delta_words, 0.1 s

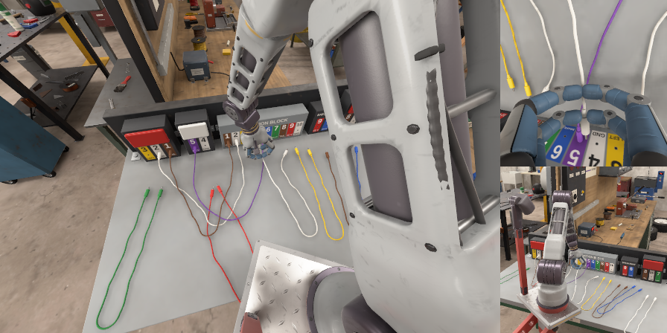R 46 524 429, 29 95 7, -94 30 -15, 0, tips 18 -7 131, 18 5 130, -18 11 129, -18 -10 129. Base. Head 16 55. Camera 594, 0 82 57, 100 0 0

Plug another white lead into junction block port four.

R left 9 down 27 away 2 ccw 1 tipright 3t500518484i500473476m500474480r500526480 B500500500
